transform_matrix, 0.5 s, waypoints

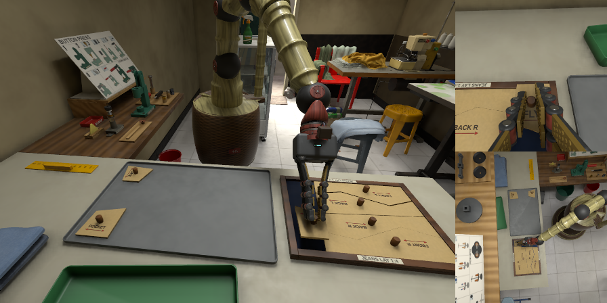R 797 31 82, 67 -22 -70, -31 -95 1, 13. Camera 1080 -238 470, -81 19 -55, 23 97 -1
matrix: 0.670 -0.311 0.674 0.797 -0.215 -0.950 -0.225 0.031 0.710 0.006 -0.704 0.082; gripper: 0.013

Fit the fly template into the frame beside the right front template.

matrix: 0.672 -0.307 0.675 0.796 -0.211 -0.952 -0.222 0.028 0.710 0.007 -0.704 0.072; gripper: 0.000
